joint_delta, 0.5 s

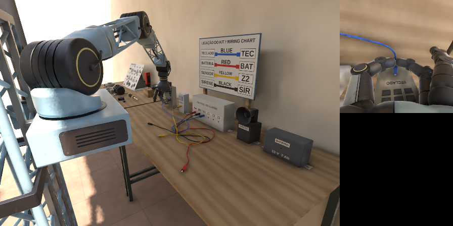R joints -51 70 -2 54 8 49 -50, 636 721 42, 2 14 -99, -10 99 13, 0, tips 0 -13 158, 30 94 177, 0 7 161, -30 94 176. Torso joints 630. Camera 77 -540 451, 41 85 -34, 89 -45 -5

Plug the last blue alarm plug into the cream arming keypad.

R499489496509493482496500t500517489i500501499m500474480r500501500
